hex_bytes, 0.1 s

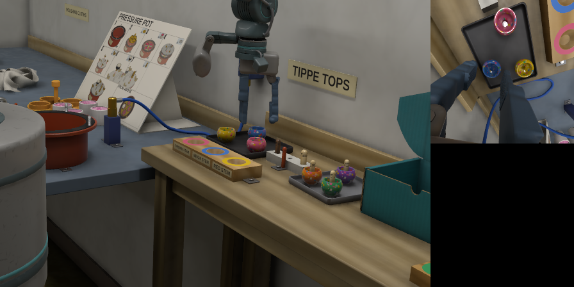R 89 384 1545, 0 100 0, -100 0 5, 48. Camera 442, 1 28 96, 100 -5 0

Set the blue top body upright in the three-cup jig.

8057FA83A80080080076D
